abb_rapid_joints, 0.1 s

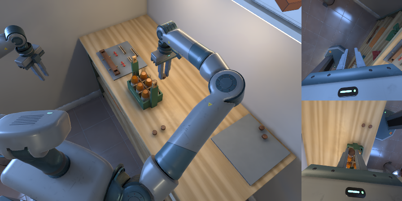R joints 119 26 -109 87 -64 87 3, 642 -135 304, 0 0 -100, -80 61 0, 26. L joints 100 80 -79 117 -78 108 -51, 444 481 258, 0 0 -100, 100 0 0, 24. Torso joints 728. Base. Camera 12 -298 1034, 52 19 -83, 35 -94 0
T_ROB_R: MoveAbsJ [119.0,25.8,-108.5,86.6,-63.9,87.1,3.1], vmax, fine, tool0;
T_ROB_R: g_MoveTo 26.2;
T_ROB_L: MoveAbsJ [100.3,80.2,-78.9,117.3,-78.5,107.8,-50.7], vmax, fine, tool0;
T_ROB_L: g_MoveTo 23.7;
Set_torso [728.4];
Set_base [0.0,0.0,0.0];

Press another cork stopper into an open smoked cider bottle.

T_ROB_R: MoveAbsJ [117.7,18.9,-108.1,83.7,-63.2,85.0,6.7], vmax, fine, tool0;
T_ROB_R: g_MoveTo 16.2;
T_ROB_L: MoveAbsJ [100.4,80.2,-78.8,117.3,-78.4,107.8,-50.6], vmax, fine, tool0;
Set_base [0.0,0.1,0.0];
